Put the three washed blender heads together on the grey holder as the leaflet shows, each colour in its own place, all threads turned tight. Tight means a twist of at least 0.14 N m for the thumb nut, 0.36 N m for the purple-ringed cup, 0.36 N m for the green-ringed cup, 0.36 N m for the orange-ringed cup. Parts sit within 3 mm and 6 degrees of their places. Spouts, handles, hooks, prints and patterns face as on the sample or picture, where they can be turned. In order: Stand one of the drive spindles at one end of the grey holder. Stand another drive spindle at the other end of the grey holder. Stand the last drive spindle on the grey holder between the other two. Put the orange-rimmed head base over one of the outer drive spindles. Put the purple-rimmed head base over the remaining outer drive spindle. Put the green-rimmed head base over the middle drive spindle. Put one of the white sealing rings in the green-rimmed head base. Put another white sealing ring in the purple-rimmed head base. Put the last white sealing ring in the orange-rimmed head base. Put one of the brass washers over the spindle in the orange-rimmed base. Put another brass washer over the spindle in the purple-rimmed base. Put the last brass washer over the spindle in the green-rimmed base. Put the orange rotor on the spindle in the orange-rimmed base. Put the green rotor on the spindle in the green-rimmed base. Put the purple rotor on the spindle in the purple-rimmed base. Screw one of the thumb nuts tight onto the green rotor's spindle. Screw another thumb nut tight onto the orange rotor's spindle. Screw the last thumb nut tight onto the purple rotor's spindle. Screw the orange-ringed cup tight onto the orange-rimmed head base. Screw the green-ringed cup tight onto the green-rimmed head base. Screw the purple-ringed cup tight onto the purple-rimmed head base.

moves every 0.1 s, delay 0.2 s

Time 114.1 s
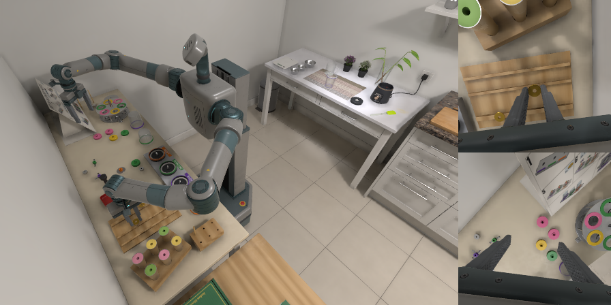C546 R296711525500600500522500598108e329663602 L396747388499600499422499437029e477669367

L502486593
L502488592e451490520
L503490593
L503492593
L503494593
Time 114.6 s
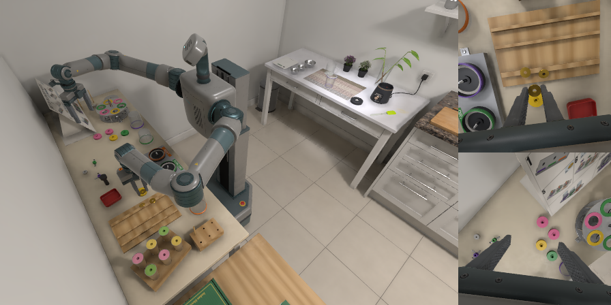C546 R296711525500600500522500598108e329663601 L396741429499600499422499437029e460665374

L503496592
L503497592e435495548
L503498591
L503500585
L503503576
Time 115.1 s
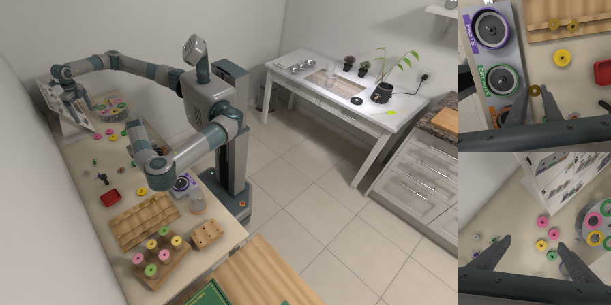C546 R296711525500600500522500598108e329663601 L396740462500600500422500437029e434662391

L503507558
L502510539
L502508522
hold
hold
